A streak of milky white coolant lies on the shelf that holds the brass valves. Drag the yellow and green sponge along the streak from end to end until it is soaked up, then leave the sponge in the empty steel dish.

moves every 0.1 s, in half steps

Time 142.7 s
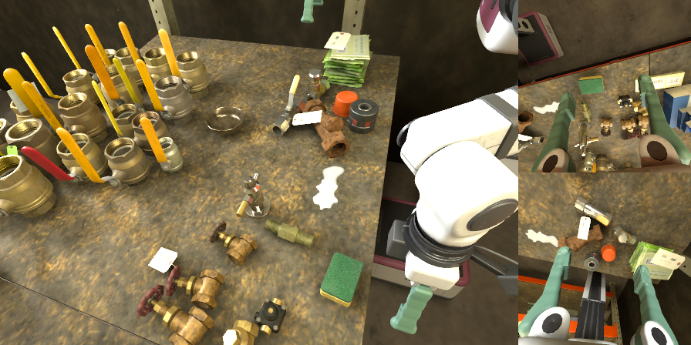C548 R527590469500600500534500594100e580553491 L542619295500600500466500406100e594558329

hold
L496506500495504502500
L487514500489508503500
L471528499477518511500
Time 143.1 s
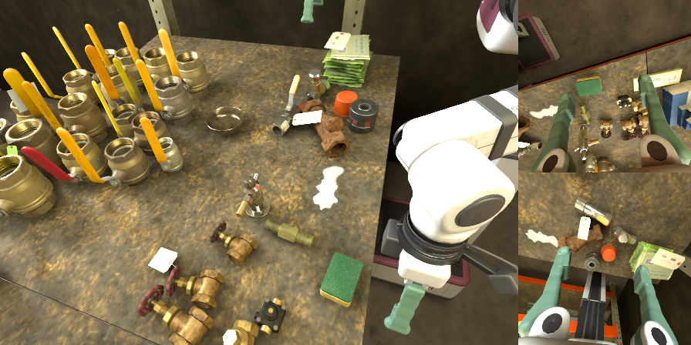C548 R527590469500600500534500594100e581553491 L540621295498600494462493408100e595558329

L455546500461530518500
L451552504456538525500
L454548510460542529500
L465536516469544529500
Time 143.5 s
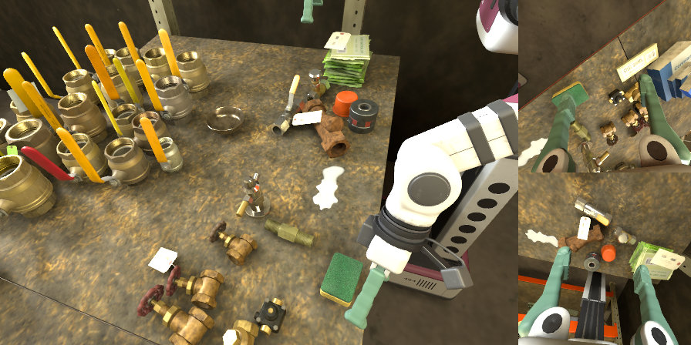C548 R527591469500600500534500594100e581552490 L530632296474591468443459429100e598554329

L477526519480542526500e501468507
R502498501 L484522523486542522500e516498495
L491516527488542519500e525508490
L499510529492542516500e529510488
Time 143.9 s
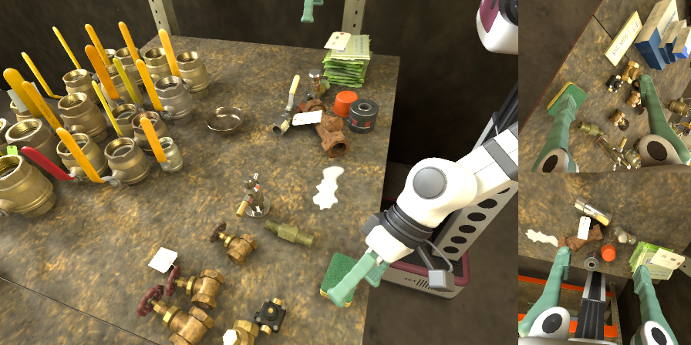C548 R527590469500600500534500594100e581553491 L527635301451582469432442455100e601552328

L503508529495540511500e529512488
L507506526494538504500e522512491
L507504526494536499500e517512493
L509506527492536494500e512510495
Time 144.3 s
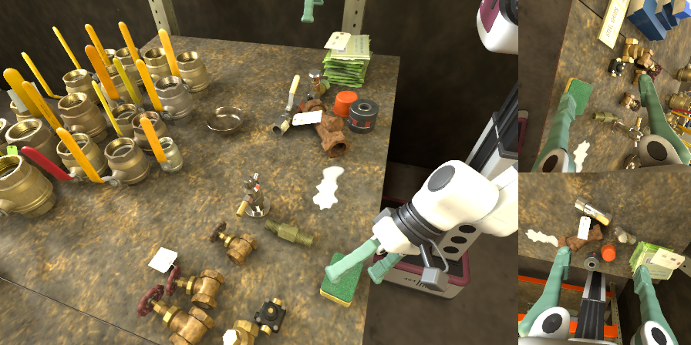C548 R527590469500600500534500594100e581553491 L528637307442579481424439479100e606554327

L508510529488540487500e504508497
L506510528488538485500e496506500
L505510525486530484500e493508501
L505510521486524484500e491512500
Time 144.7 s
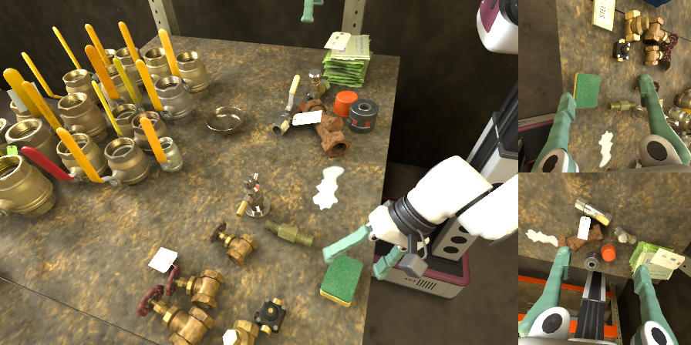C548 R527590469500600500534500594100e581553491 L529639313447584487415447505100e605555326

L506514519481524479500e488516501
L506516523475528474500
R500500500 L506516523468526470500
L506516523462524469500
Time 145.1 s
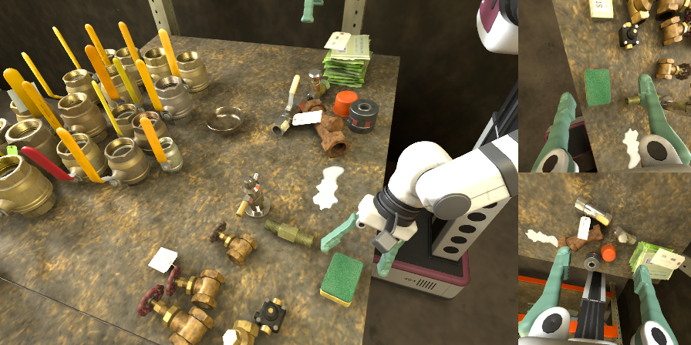C548 R527590469500600500534500594100e581553491 L531642317459589481411465528100e602560327

L507512522456520473500
L508510520452516475500
L505504516456512480500
L504500513468506488500
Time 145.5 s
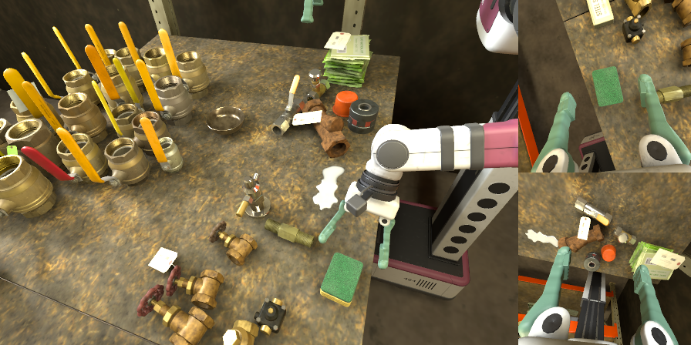C548 R527590469500600500534500594100e581553491 L532645322471584454412496547100e599574327

L504502506483502494500
hold
L503500499498500499500
hold
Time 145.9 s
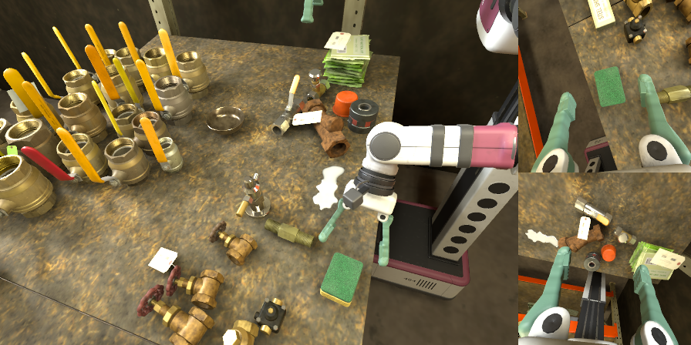C548 R527590469500600500534500594100e581553491 L532645323473582449412500547100e598578328

hold
L497514496500500500486
L494534490
L490556484
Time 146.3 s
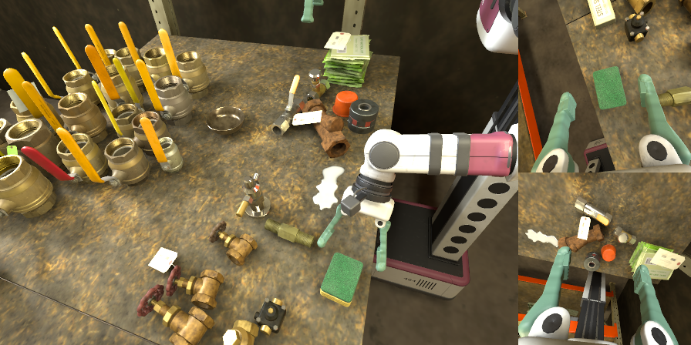C548 R527590469500600500534500594100e581553491 L531650321473582449412500547098e599582329

R500500500 L489572478
L492570485500500500500
L496560494
L499546497
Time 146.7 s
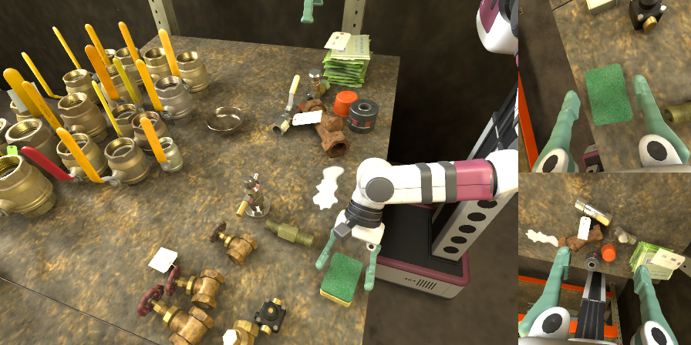C548 R527590469500600500534500594100e581553491 L530665318474582450412500547086e599596334

L500534500499500502462
L502520501
L502508501500500500500
hold
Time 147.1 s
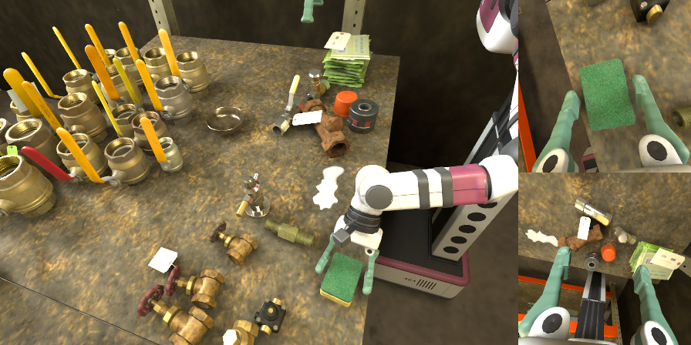C548 R527590469500600500534500594100e581553491 L530669319473582449412500547084e599600336

L500500500
L500500500
hold
hold
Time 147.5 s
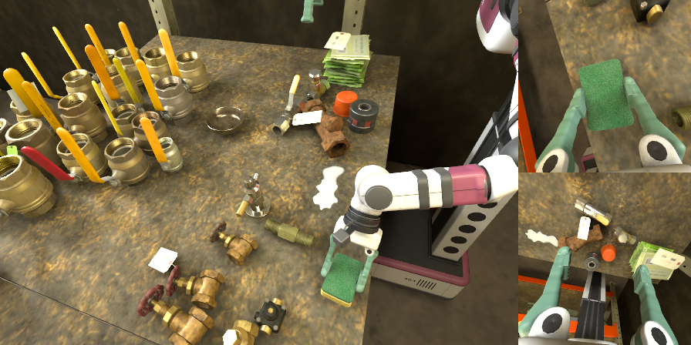C548 R527590469500600500534500594100e581553491 L529669319473582449412500547054e599600336

hold
hold
hold
L500486500
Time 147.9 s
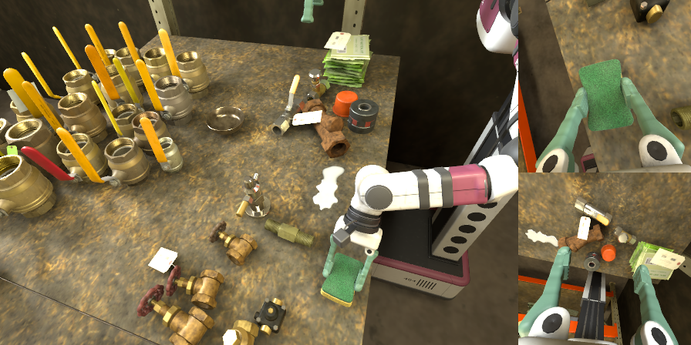C548 R527590469500600500534500594100e581553491 L530668319473582449412500547049e599600336

L499468502500502500500
L499454511502508496500
L499448524505518496500
L497462546506534492500
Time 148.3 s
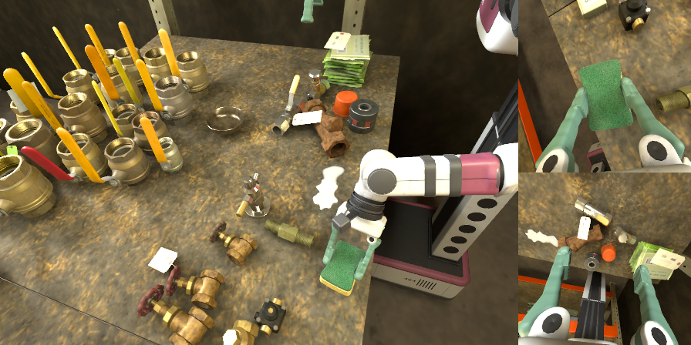C548 R527590469500600500534500594100e581553491 L529658322470584454417501556049e599592332

L494484564510548489500
L492498572510554489500
L491502574508558493500
L490502576508560497500
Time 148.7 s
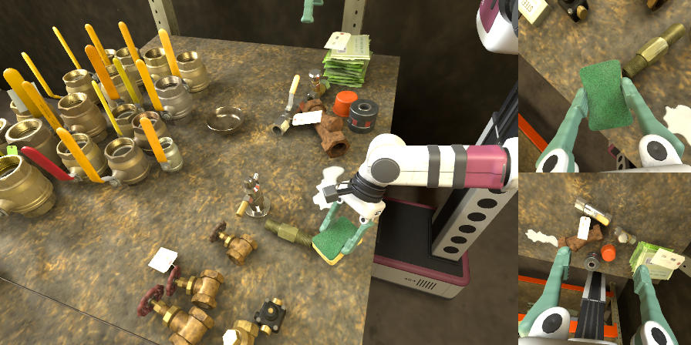C548 R527590469500600500534500594100e581553491 L527658338460588474448501585049e601589330

L492500577507558499500
L493500575505558503500
L493500575504560506500
L492498577502560510500
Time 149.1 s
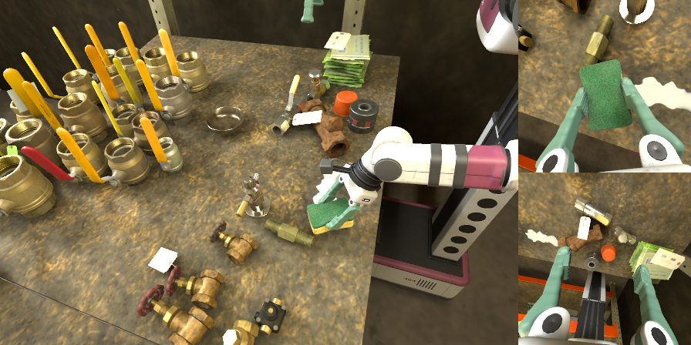C548 R527590469500600500534500594100e581553491 L526658355451587497490498600049e603591330

L493500575500556513500
L494510564500548513500
L495522549499538511500
L496530529498524508500
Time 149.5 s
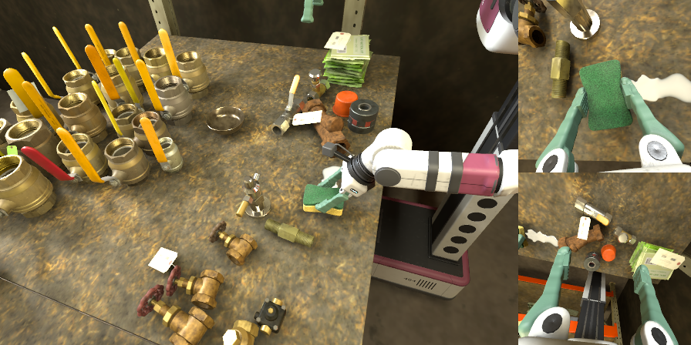C548 R527590469500600500534500594100e581553491 L524660367446583512521500598049e605599333

L501530512
L501518503
L500506500
hold
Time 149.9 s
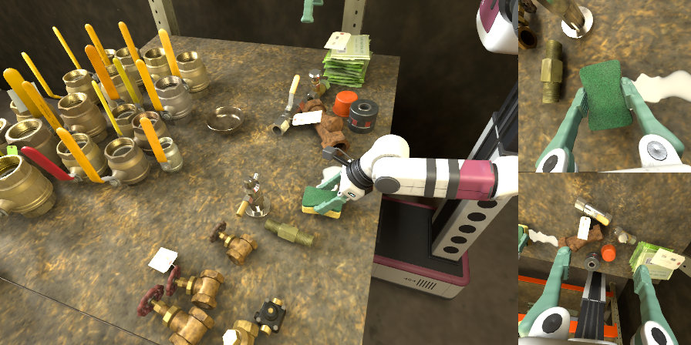C548 R527590469500600500534500594100e581553491 L524664369445582514525500597049e606603335

hold
L502508501
L502518501
L501524503
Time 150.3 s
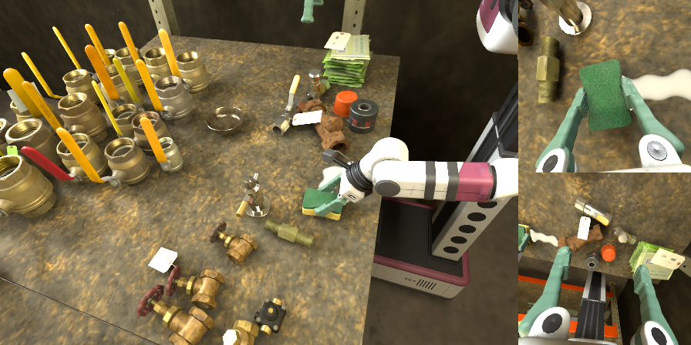C548 R527590469500600500534500594100e581553491 L524667369445582514525500597049e607605336

L503522508
L509512522
L516504535
L517502542
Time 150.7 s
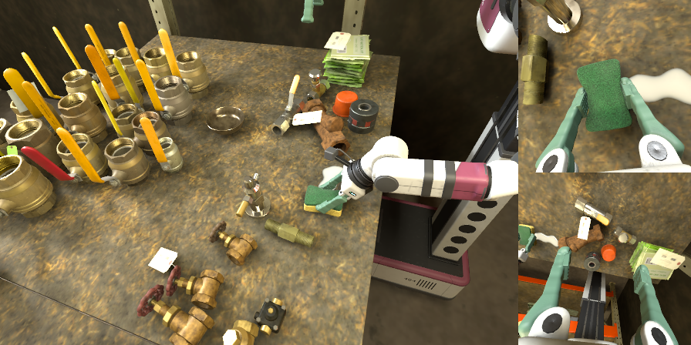C548 R527590469500600500534500594100e581553491 L527669374444582514525501597049e608609338

L517502545
L517502545
L517502545
L517500545
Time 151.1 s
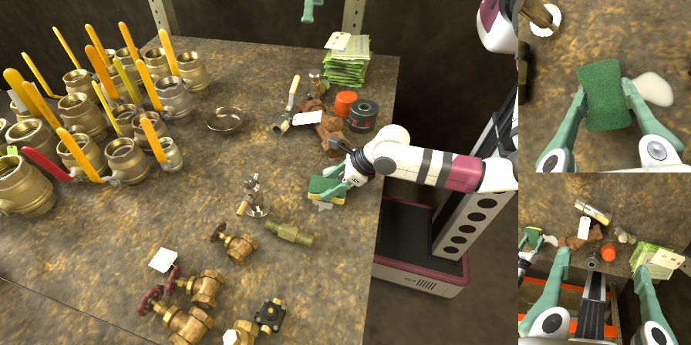C548 R527590469500600500534500594100e581553491 L530669384444582514525501597049e609613342

L519500546
L519502546
L517502545
L518500543
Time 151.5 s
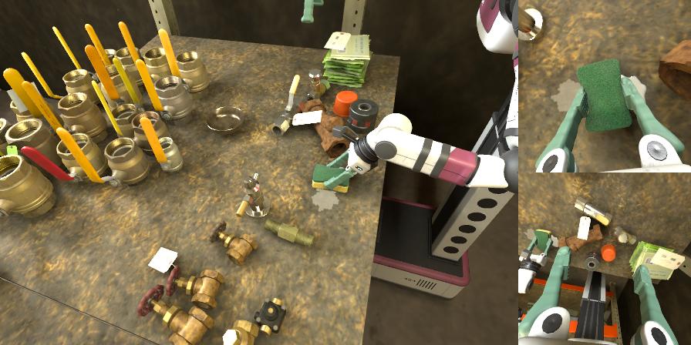C548 R527590469500600500534500594100e581553491 L534669393444582514525501597049e611619347

L518500543
L514502539
L511502531
L507502517
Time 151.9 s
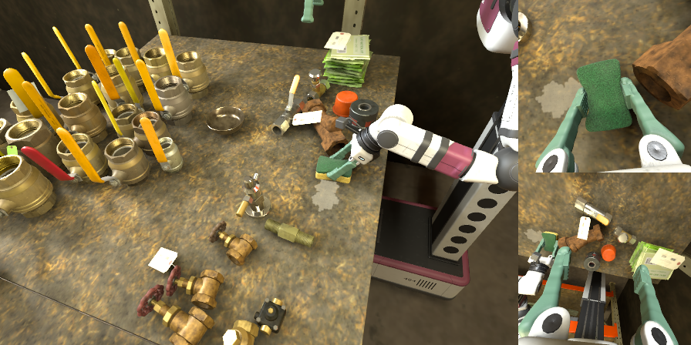C548 R527590469500600500534500594100e581553491 L537669400444582514525501597049e614625353

hold
hold
hold
L501484503
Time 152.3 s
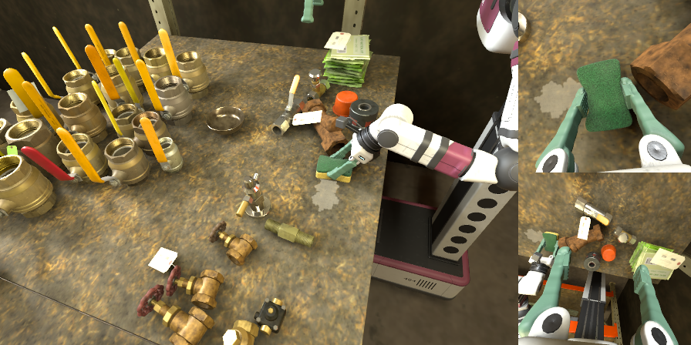C548 R527590469500600500534500594100e581553491 L537669401445582514525500597049e614625354

L499464502
L494438504502502501500
L487418507
L467414521501502503500
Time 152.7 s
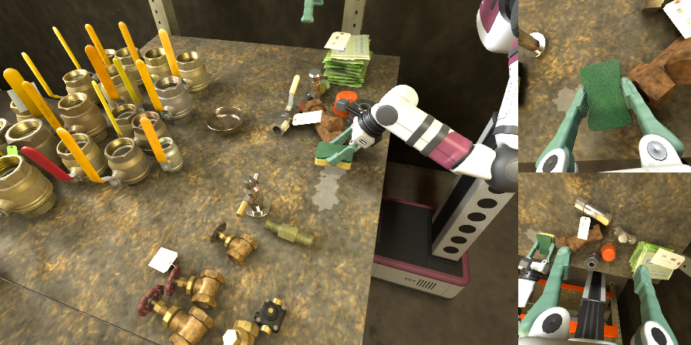C548 R527590469500600500534500594100e581553491 L536656402444582515526500597049e606620349

L444420539502504505500
L425434554504506509500
L412446563503506511500
L409448564503506511500
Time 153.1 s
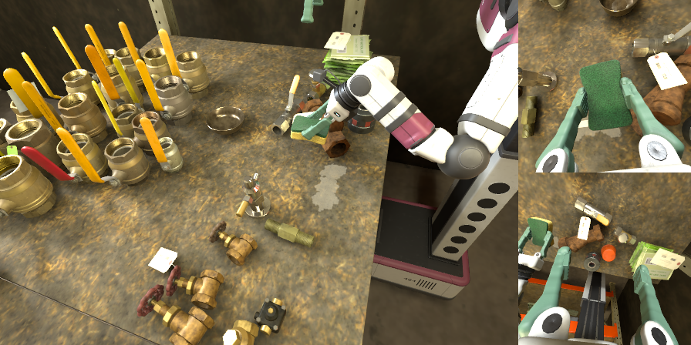C548 R527590469500600500534500594100e581553491 L518640414440577520530499595049e588619357

L410448562505506512500
L410448562505506512500
L410448562503506511500
L412448563503506513500
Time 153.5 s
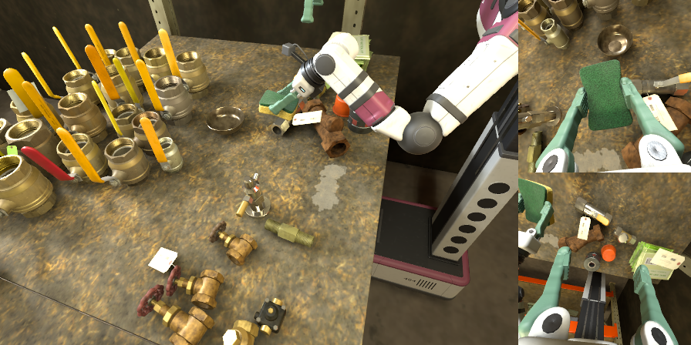C548 R527590469500600500534500594100e581553491 L498628428436572525535498594049e572616373

L410450562504506513500
L409450564504506513500
L410448562504506513500
L410448562504506513500
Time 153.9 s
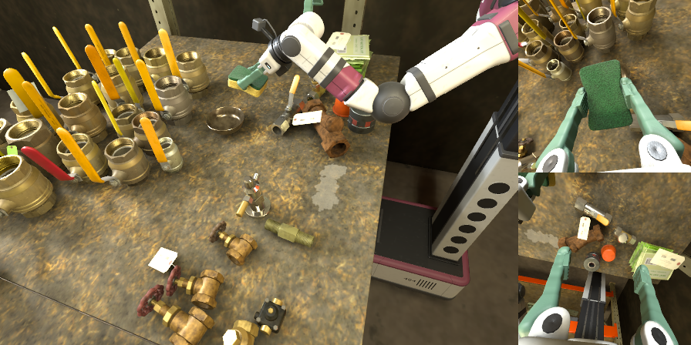C548 R527590469500600500534500594100e581553491 L480618440431566530539499592049e560607389

L411450560504506513500
L415452557503504513500
L421454554503504511500
L441466542503504511500
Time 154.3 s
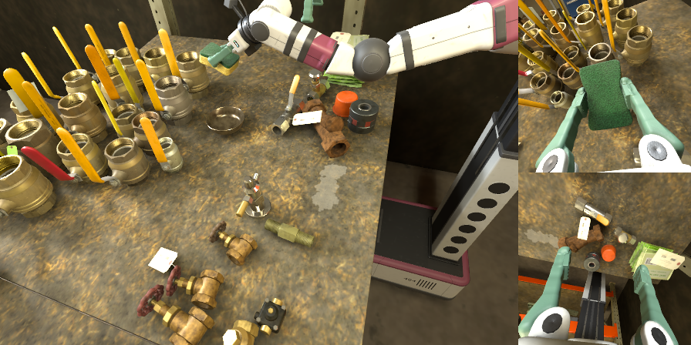C548 R527590469500600500534500594100e581553491 L460606455428559535543499590049e550590403

L465480525
L483490507
hold
L499500497
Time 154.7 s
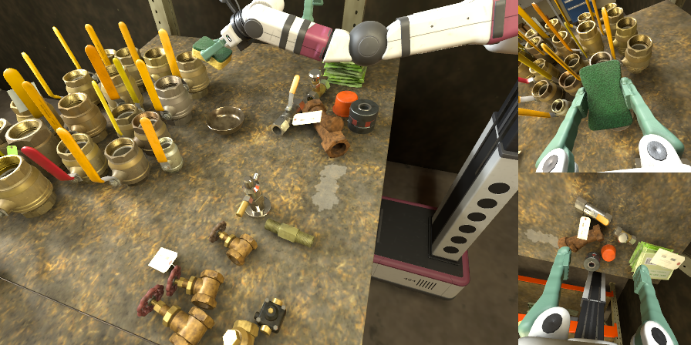C548 R527590469500600500534500594100e581553491 L456605457427558536543500590049e548584407

hold
hold
hold
R502506501 L502506501
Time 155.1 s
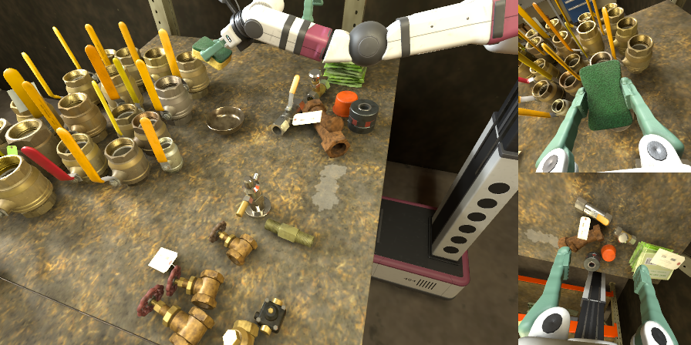C548 R527590469500600500534500594100e581553491 L456605457426558535543500590049e548584407

R502516501e500516500 L501516498e501518498
R500526500e501524498 L501526498e500530500
R498536499e500536500 L500536500e500538500
R500546500e499548502 L497546501e502542501
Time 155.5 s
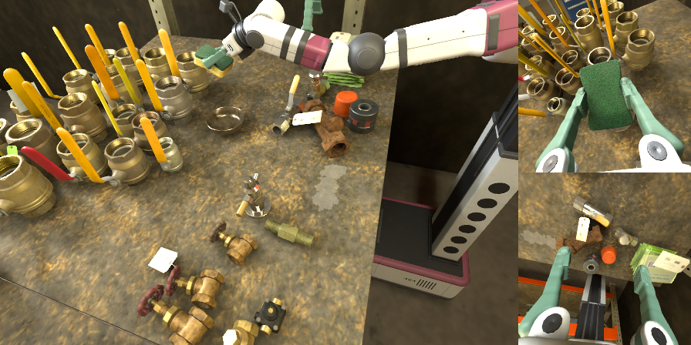C548 R527596469500600500534500594100e581559491 L456610457426558535543500590049e548589407

R500554500e499558502 L500556500e502548501
R500548500e499550502 L502548501e503546499
R502540501e500542500 L502540501e500542500
R503538499e500540500 L500538500e500540500
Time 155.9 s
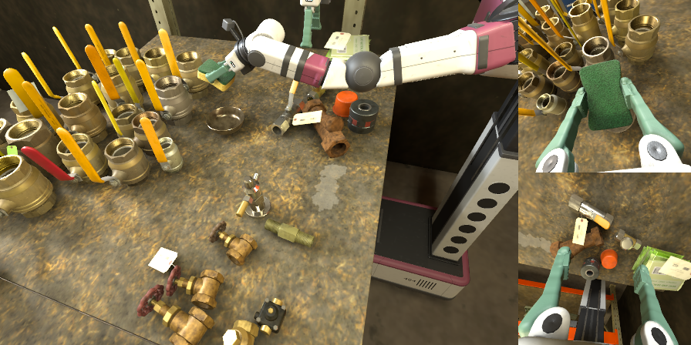C548 R527608469500600500534500594100e580570491 L456623457426558535543500590049e549600407

R501542498e500544500 L500542500e500542500
R500544500e500544500 L500544500e501544498
R499544502e500542500 L500544500e501544498
R500540500e500540500 L500540500e501542498
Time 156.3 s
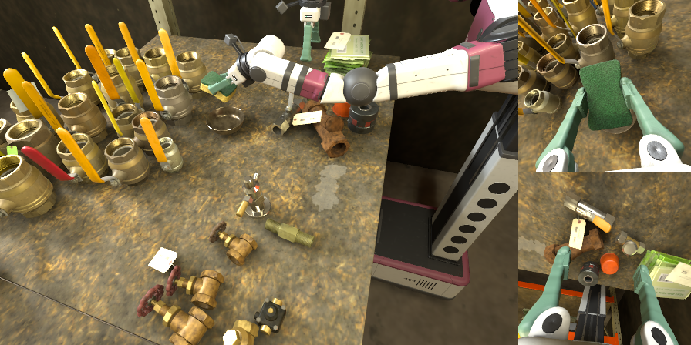C548 R527617469500600500534500594100e580580491 L456631457426558536543500590049e549609407

R502538501e500540500 L500538500e500542500
R503540499e500542500 L503540499e500542500
R500542500e500542500 L503540499e501542498
R500540500e500540500 L500538500e500540500
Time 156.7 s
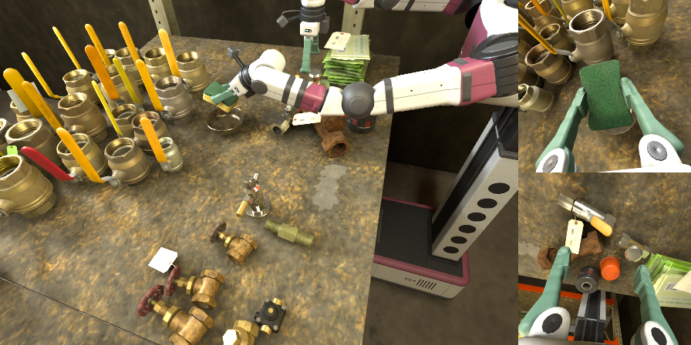C548 R527627469500600500534500594100e580589491 L456641457426558535543500590049e549618407

R500538500e500540500 L499540502e500540500
R500538500e500538500 L500538500e500540500
R502532501e501532498 L500532500e498538499
R502520501e501520498 L500520500e498530499
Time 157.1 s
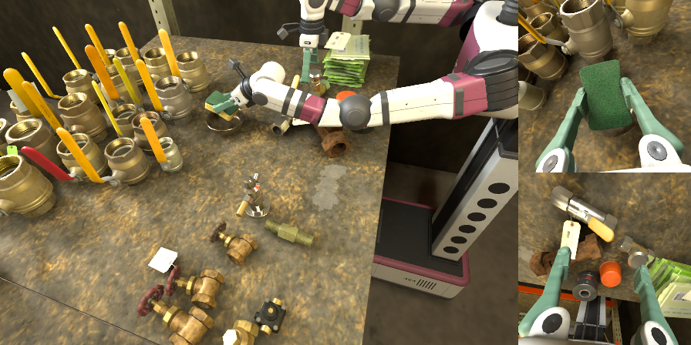C548 R527635469500600500534500594100e580597491 L456649457426558535543500590049e548627407

R500508500 L502508501
hold
R503500499
hold
